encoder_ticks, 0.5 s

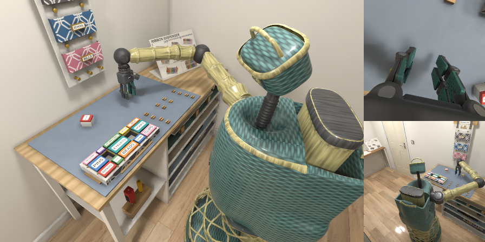R joints 106 55 84 99 101 96 -120, 751 -319 97, 0 1 -100, 27 96 1, 46. Torso joints 438. Base. Camera 195 574 768, 18 -73 -66, -96 -27 3
3254,2675,3008,3179,3194,3138,684,46,438,0,0,2048

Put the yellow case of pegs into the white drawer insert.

3247,2667,2989,3040,3170,3133,550,46,438,0,0,2048
